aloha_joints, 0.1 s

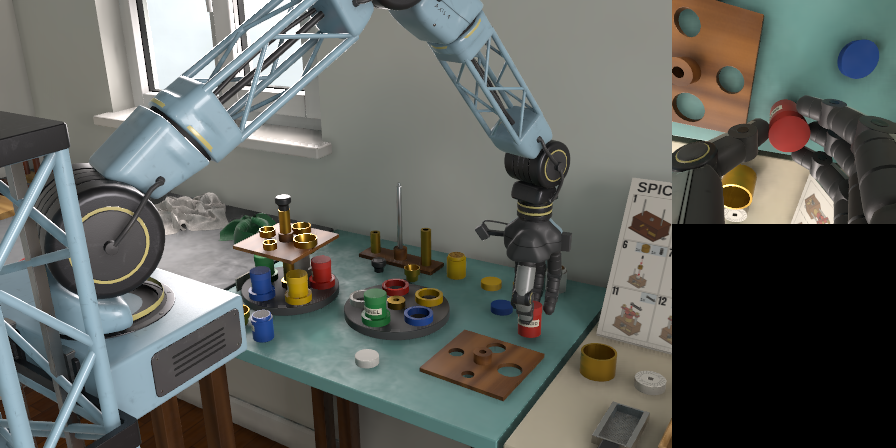R joints 21 52 1 90 -2 38 -29, 752 -259 66, 0 0 -100, 98 18 0, 37, tips 0 -26 174, 30 21 176, 0 34 179, -30 21 176. Torso joints 568. Camera -401 -733 713, 73 58 -36, 61 -79 -5
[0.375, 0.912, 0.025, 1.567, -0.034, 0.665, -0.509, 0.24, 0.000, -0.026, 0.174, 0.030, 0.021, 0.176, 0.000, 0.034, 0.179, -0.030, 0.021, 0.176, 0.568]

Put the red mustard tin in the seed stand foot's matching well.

[0.322, 0.870, 0.020, 1.608, -0.026, 0.667, -0.456, 0.15, 0.000, -0.012, 0.169, 0.030, 0.016, 0.174, 0.000, 0.014, 0.174, -0.030, 0.015, 0.175, 0.568]
